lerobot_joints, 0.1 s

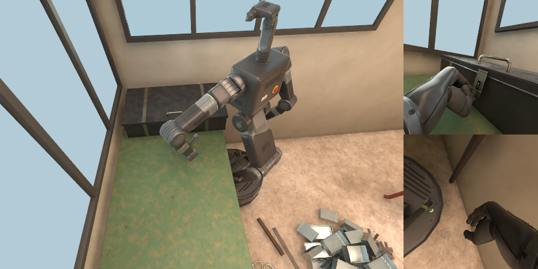R joints -27 9 -2 59 -2 -11 10, 67 -297 493, -27 -8 -96, 96 -4 -27, 16, tips 15 31 125, 21 62 126, 4 62 125, -13 62 122, -27 65 110. L joints 28 77 -113 102 91 80 24, 269 365 874, 69 -56 -46, -72 -50 -48, 0, tips 21 -44 80, 17 -48 125, 7 -44 75, -10 -40 66, -22 -39 60. Torso joints 393. Base. Camera -495 885 1933, 46 -45 -77, -70 -71 0
{"right_j1.pos": -27.3, "right_j2.pos": 9.4, "right_j3.pos": -2.4, "right_j4.pos": 58.8, "right_j5.pos": -2.3, "right_j6.pos": -10.6, "right_j7.pos": 9.7, "right_grip.pos": 17, "right_thumb_x.pos": 15.3, "right_thumb_y.pos": 31.3, "right_thumb_z.pos": 124.5, "right_index_x.pos": 21.1, "right_index_y.pos": 62.1, "right_index_z.pos": 125.5, "right_middle_x.pos": 3.8, "right_middle_y.pos": 62.3, "right_middle_z.pos": 125.5, "right_ring_x.pos": -12.7, "right_ring_y.pos": 62.4, "right_ring_z.pos": 121.7, "right_little_x.pos": -27.3, "right_little_y.pos": 64.5, "right_little_z.pos": 109.6, "left_j1.pos": 27.6, "left_j2.pos": 76.5, "left_j3.pos": -113.2, "left_j4.pos": 102.2, "left_j5.pos": 91.3, "left_j6.pos": 79.9, "left_j7.pos": 24.3, "left_grip.pos": 0, "left_thumb_x.pos": 21.2, "left_thumb_y.pos": -44.2, "left_thumb_z.pos": 80.3, "left_index_x.pos": 17.2, "left_index_y.pos": -47.8, "left_index_z.pos": 124.5, "left_middle_x.pos": 6.5, "left_middle_y.pos": -43.6, "left_middle_z.pos": 74.6, "left_ring_x.pos": -10.2, "left_ring_y.pos": -40.3, "left_ring_z.pos": 66.5, "left_little_x.pos": -22.3, "left_little_y.pos": -39.0, "left_little_z.pos": 59.7, "t1.pos": 392.5, "forward.pos": 0.0, "left.pos": 0.0, "turn_left.pos": 0.0}

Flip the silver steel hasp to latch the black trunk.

{"right_j1.pos": -27.3, "right_j2.pos": 9.4, "right_j3.pos": -2.4, "right_j4.pos": 58.8, "right_j5.pos": -2.3, "right_j6.pos": -10.6, "right_j7.pos": 9.7, "right_grip.pos": 16, "right_thumb_x.pos": 14.8, "right_thumb_y.pos": 30.7, "right_thumb_z.pos": 124.2, "right_index_x.pos": 21.1, "right_index_y.pos": 62.0, "right_index_z.pos": 125.5, "right_middle_x.pos": 3.8, "right_middle_y.pos": 62.7, "right_middle_z.pos": 125.3, "right_ring_x.pos": -12.7, "right_ring_y.pos": 62.3, "right_ring_z.pos": 121.7, "right_little_x.pos": -27.2, "right_little_y.pos": 64.5, "right_little_z.pos": 109.6, "left_j1.pos": 27.5, "left_j2.pos": 75.9, "left_j3.pos": -113.0, "left_j4.pos": 101.9, "left_j5.pos": 91.6, "left_j6.pos": 80.1, "left_j7.pos": 24.6, "left_grip.pos": 0, "left_thumb_x.pos": 21.4, "left_thumb_y.pos": -44.2, "left_thumb_z.pos": 80.5, "left_index_x.pos": 17.2, "left_index_y.pos": -46.9, "left_index_z.pos": 124.5, "left_middle_x.pos": 6.5, "left_middle_y.pos": -43.0, "left_middle_z.pos": 75.3, "left_ring_x.pos": -10.2, "left_ring_y.pos": -40.3, "left_ring_z.pos": 66.4, "left_little_x.pos": -22.5, "left_little_y.pos": -38.6, "left_little_z.pos": 60.4, "t1.pos": 392.5, "forward.pos": -0.1, "left.pos": 0.0, "turn_left.pos": 0.0}
